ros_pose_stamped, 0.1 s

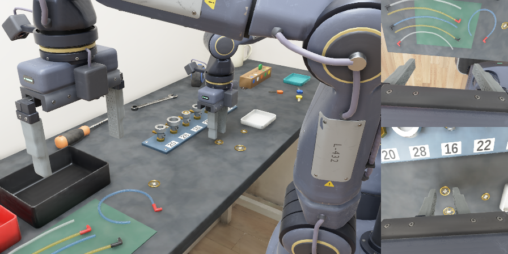R 388 -21 32, 0 0 -100, 0 -100 0, 31. L 315 436 220, 0 0 -100, 0 -100 0, 110. Camera -53 708 465, 52 -73 -45, -81 -58 0
right_pose: {position: {x: 0.3884, y: -0.0208, z: 0.0318}, orientation: {x: -1.000, y: 0.000, z: 0.002, w: 0.001}}
right_gripper: {position: 0.0310}
left_pose: {position: {x: 0.3152, y: 0.4363, z: 0.2204}, orientation: {x: 1.000, y: 0.000, z: -0.001, w: 0.001}}
left_gripper: {position: 0.1100}

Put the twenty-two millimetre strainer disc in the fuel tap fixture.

right_pose: {position: {x: 0.3890, y: -0.0211, z: 0.0237}, orientation: {x: -1.000, y: 0.000, z: 0.002, w: 0.001}}
left_pose: {position: {x: 0.3151, y: 0.4363, z: 0.2204}, orientation: {x: 1.000, y: 0.000, z: 0.000, w: 0.000}}
